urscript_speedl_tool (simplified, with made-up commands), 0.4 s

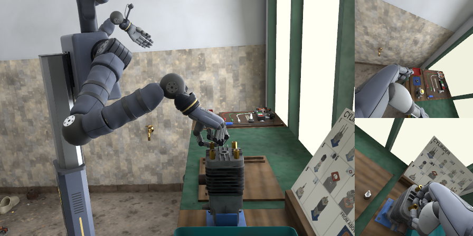R 84 335 879, 0 100 0, 99 0 -11, 2, tips 16 34 107, 19 57 108, 7 44 65, -10 41 57, -21 40 52. L -158 21 1869, 82 54 -17, 1 -32 -95, 96, tips 15 12 123, 21 -106 124, 4 -106 125, -13 -107 122, -28 -104 102. Base. Camera 576, -2 26 97, 100 7 0

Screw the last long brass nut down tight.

right: speedl(in_tool([-0.001, -0.001, 0.000, 0.00, -0.01, 0.52]), a=5)
right: rq_move(255)
right: set_thumb([0.000, 0.000, 0.000])
right: set_index([0.000, 0.000, 0.000])
right: set_middle([0.000, 0.003, -0.001])
right: set_ring([0.000, 0.002, -0.003])
right: set_little([0.000, 0.000, 0.000])
left: speedl(in_tool([0.000, 0.000, 0.000, 0.00, 0.00, 0.00]), a=5)
left: rq_move(0)
left: set_thumb([0.000, 0.000, 0.000])
left: set_index([0.000, 0.000, 0.000])
left: set_middle([0.000, 0.000, 0.000])
left: set_ring([0.000, 0.000, 0.000])
left: set_little([0.000, 0.000, 0.000])
set_base([0.000, 0.000, 0.000])
